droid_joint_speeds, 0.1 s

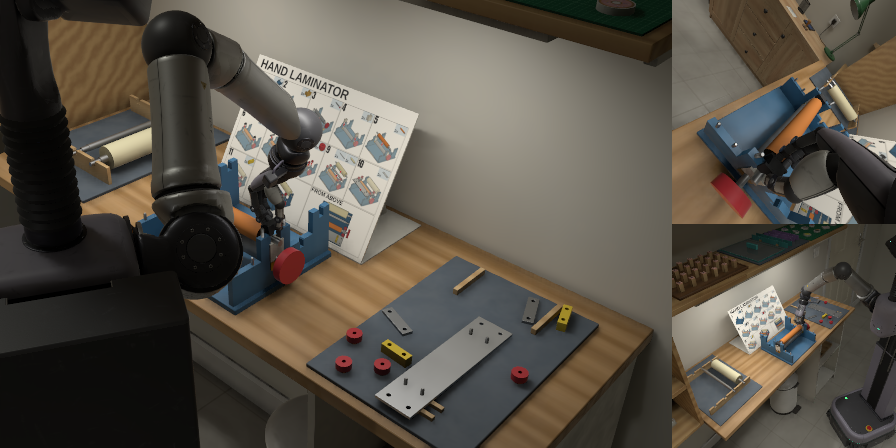R joints 138 1 -45 110 -108 53 59, 414 -343 994, -18 -12 -98, 83 51 -22, 15, tips 13 26 104, 18 54 105, 4 54 105, -10 68 102. Torso joints 816. Base. Camera -782 -38 1779, 79 -28 -54, -32 -95 2

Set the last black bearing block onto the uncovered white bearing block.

[0.02, 0.26, -0.02, -0.05, 0.01, 0.15, -0.12, 1.00, 0.000, 0.000, 0.000, 0.000, 0.000, 0.000, 0.000, 0.000, 0.000, 0.000, 0.000, 0.000, 0.000, 0.000, 0.000, 0.00]
